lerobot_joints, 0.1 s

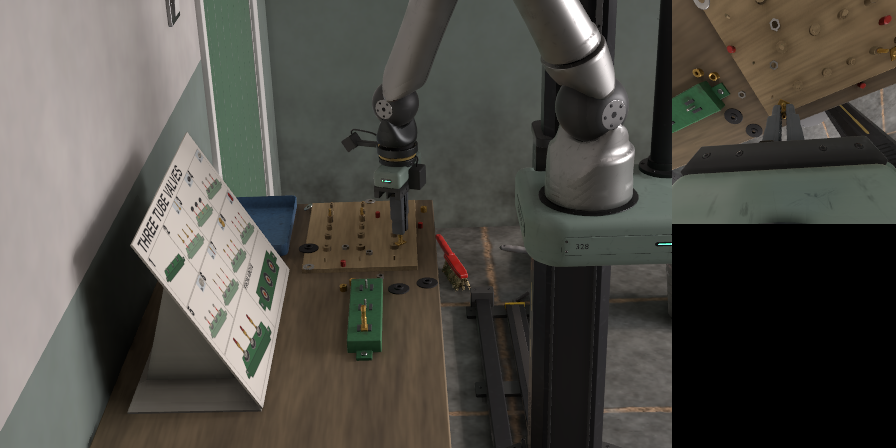R joints 59 23 -34 141 33 23 -12, 40 -319 67, 0 0 -100, -94 34 0, 6. Torso joints 521. Base. Camera 1795 -294 893, -90 -7 -42, -5 100 -6
{"j1.pos": 58.9, "j2.pos": 23.1, "j3.pos": -33.9, "j4.pos": 140.8, "j5.pos": 33.3, "j6.pos": 23.2, "j7.pos": -11.6, "grip.pos": 6, "t1.pos": 521.5, "forward.pos": 0.0, "left.pos": 0.0, "turn_left.pos": 0.0}

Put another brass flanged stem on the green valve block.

{"j1.pos": 52.7, "j2.pos": 23.1, "j3.pos": -32.1, "j4.pos": 137.9, "j5.pos": 29.0, "j6.pos": 25.1, "j7.pos": -11.4, "grip.pos": 0, "t1.pos": 521.5, "forward.pos": -0.2, "left.pos": 0.0, "turn_left.pos": 0.0}
